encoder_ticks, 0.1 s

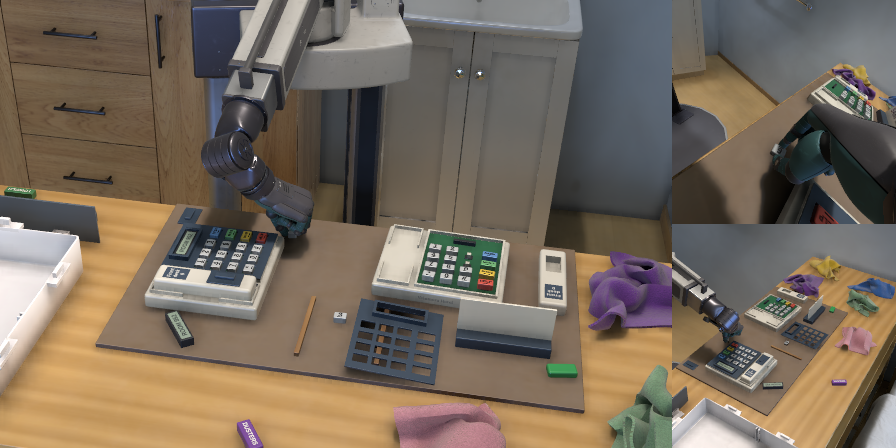R joints 20 73 49 31 -97 -108, 468 -62 24, -21 0 -98, 1 100 0, 0, tips 15 38 122, 16 64 123, 7 33 77, -8 29 70, -16 30 60. Torso joints 711. Base. Camera 1986 -190 1025, -83 12 -54, 12 99 3
2276,2879,49,2398,947,818,0,15,38,122,16,64,123,7,33,77,-8,29,70,-16,30,60,711,0,0,2048

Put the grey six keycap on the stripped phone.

2276,2878,49,2398,948,818,0,17,50,117,17,54,120,7,32,73,-8,28,66,-16,30,58,711,0,0,2048
